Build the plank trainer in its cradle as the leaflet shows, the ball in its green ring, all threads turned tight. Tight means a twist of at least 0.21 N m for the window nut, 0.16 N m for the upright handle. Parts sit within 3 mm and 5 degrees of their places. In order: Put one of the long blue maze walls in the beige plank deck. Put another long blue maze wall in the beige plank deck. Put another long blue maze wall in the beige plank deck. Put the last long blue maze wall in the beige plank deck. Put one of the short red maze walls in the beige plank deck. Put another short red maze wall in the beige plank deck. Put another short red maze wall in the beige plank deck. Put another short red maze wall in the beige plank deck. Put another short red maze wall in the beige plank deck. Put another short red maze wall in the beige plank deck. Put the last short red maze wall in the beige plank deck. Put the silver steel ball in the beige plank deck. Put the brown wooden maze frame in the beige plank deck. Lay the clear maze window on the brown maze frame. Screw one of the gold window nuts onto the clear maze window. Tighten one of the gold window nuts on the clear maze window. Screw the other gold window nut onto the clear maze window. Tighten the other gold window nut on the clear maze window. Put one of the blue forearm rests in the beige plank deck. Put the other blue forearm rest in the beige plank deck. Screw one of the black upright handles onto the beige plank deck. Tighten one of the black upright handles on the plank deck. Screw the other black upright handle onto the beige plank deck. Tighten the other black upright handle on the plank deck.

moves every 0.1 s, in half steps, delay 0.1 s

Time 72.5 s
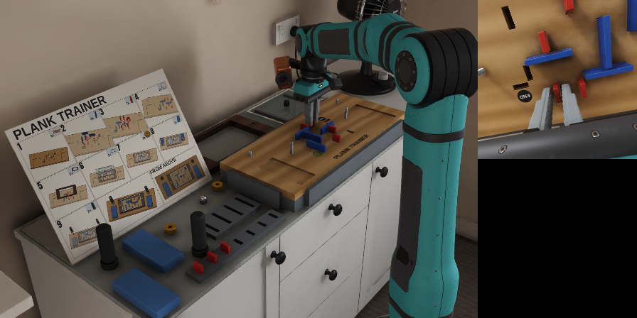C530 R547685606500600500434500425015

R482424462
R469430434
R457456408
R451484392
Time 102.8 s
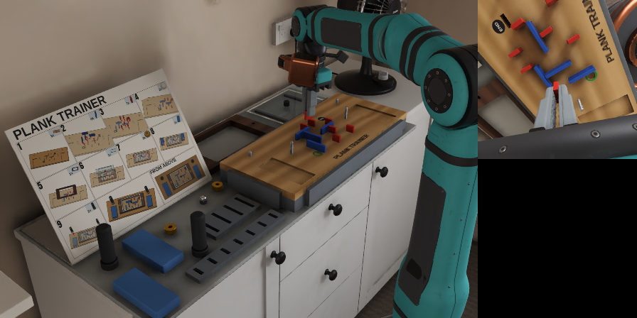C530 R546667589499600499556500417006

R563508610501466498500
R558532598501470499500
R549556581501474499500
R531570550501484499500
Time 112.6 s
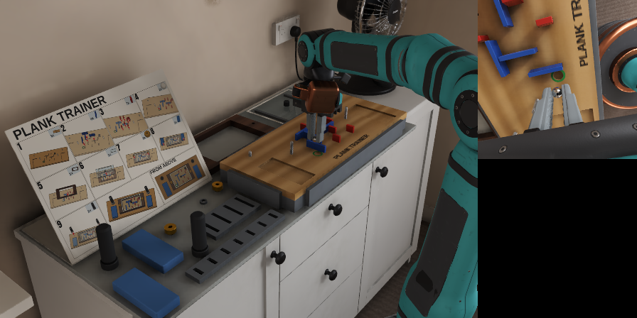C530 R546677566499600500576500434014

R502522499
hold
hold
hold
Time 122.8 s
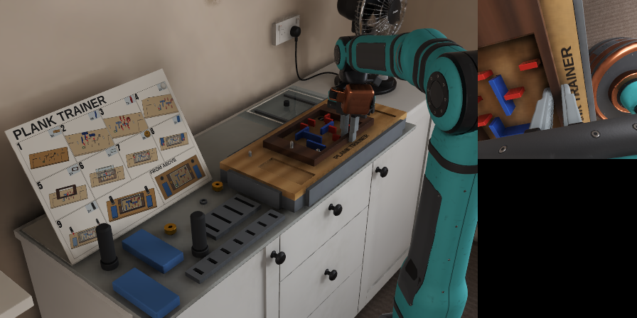C530 R569685583500600500575500434022

hold
R499486498
R498458501
R490438519
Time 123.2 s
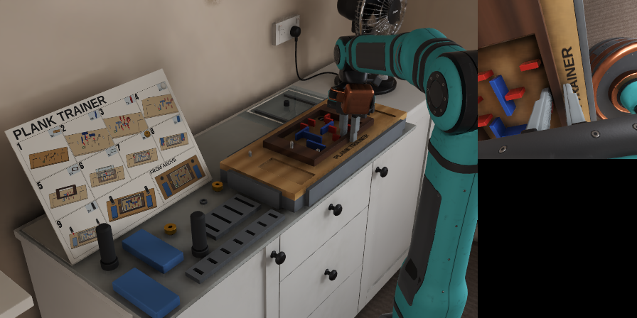C530 R569685583500600500575500434019

R474440556
R459462589
R449484612
R448496617
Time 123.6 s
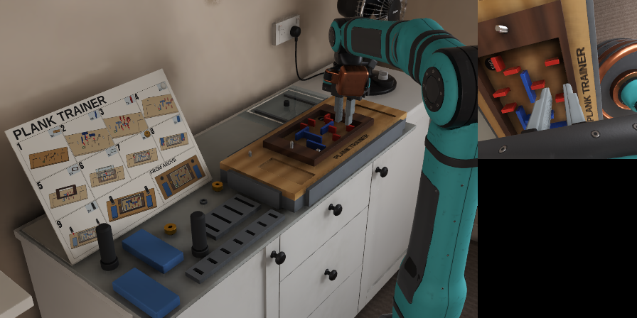C530 R564675594500600500575500434019

R447502619
R448504618501500502513
R447502618
R447502617
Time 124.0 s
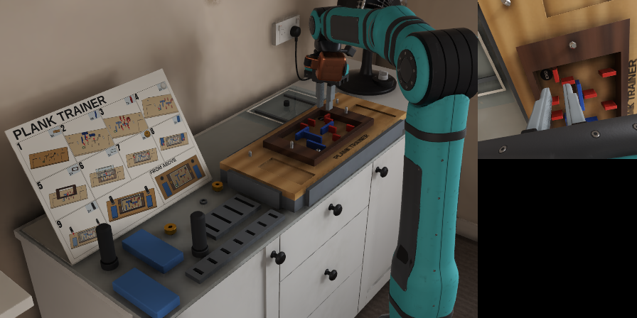C530 R554675615500600499575500434030

R444502618
R444504618
R445502617
R448502617
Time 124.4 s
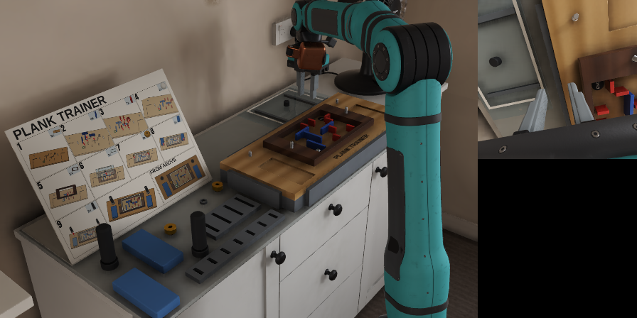C530 R546676634500600499575500434032

R447504615
R454514602
R467532571
R483538537
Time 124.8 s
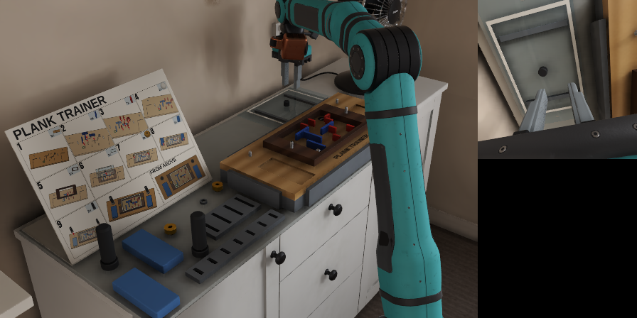C530 R535678657500600499575500434032

hold
R498508501
hold
hold
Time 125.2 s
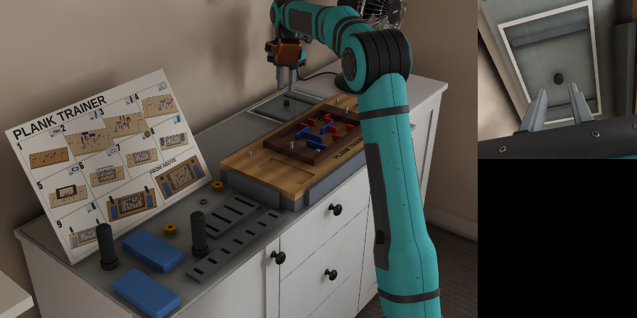C530 R534683660500600500575500434032

R500514497
R502530496
R502548496
R503552497
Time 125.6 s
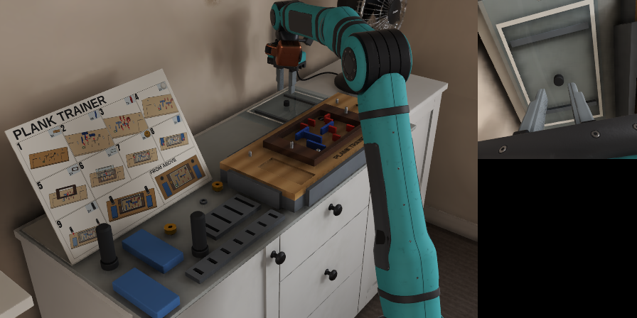C530 R534685660500600500575500434032

R503546497
R502536496
R500518497
hold
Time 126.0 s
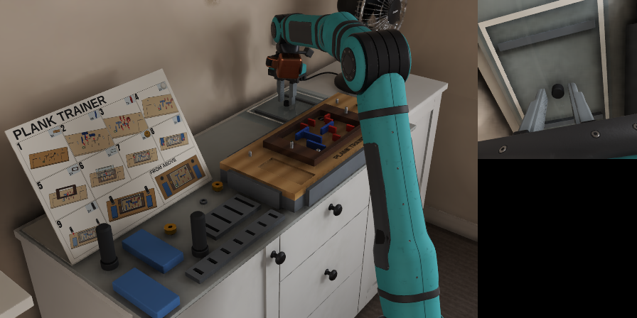C530 R535694660500600500575500434032

hold
R500498497500500500468
hold
hold
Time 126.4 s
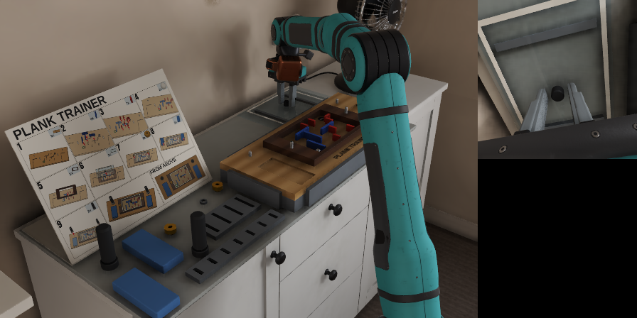C530 R535695660500600500575500434018

hold
R500494497
R500470497
R501442494
R503410482
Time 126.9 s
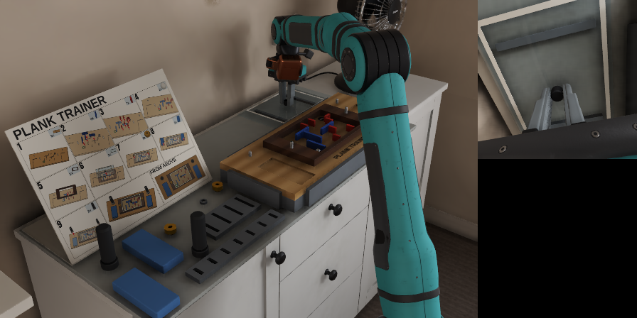C530 R535693660500600500575500434017

R508398462
R515412433
R522436407
R526460390
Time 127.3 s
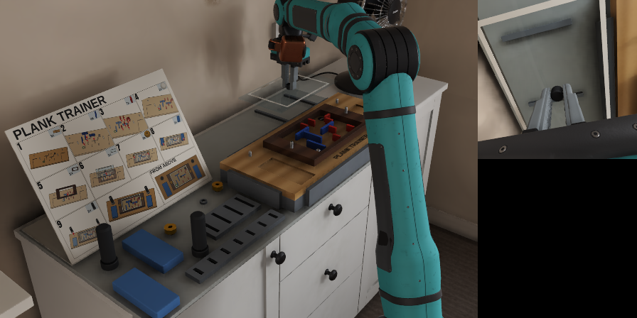C530 R537677650499600500575500434017

R527472383
R528480382
R529482380
R529482380
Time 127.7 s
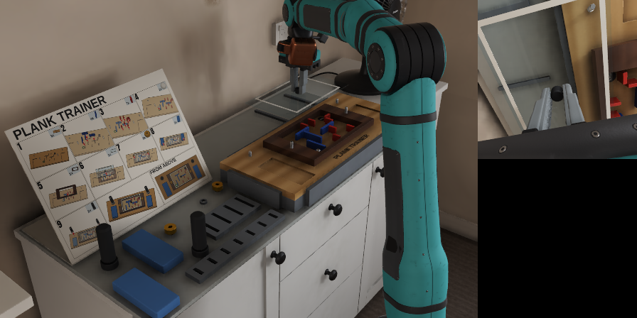C530 R542673629499600500575501434017

R529480380
R529482380
R529482380
R529484380
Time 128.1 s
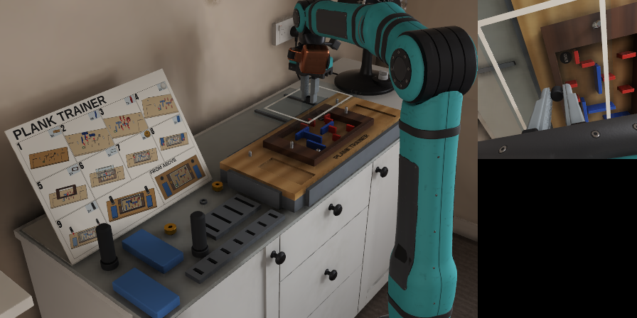C530 R547670608499600500575501434017

R527488387
R519508415
R511528451
R503530482
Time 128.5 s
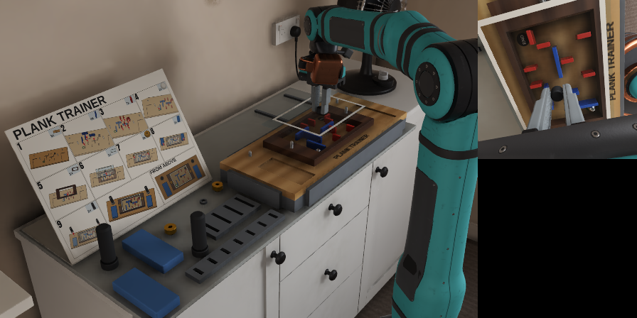C530 R551671591499600500575501434017

hold
hold
hold
hold
hold
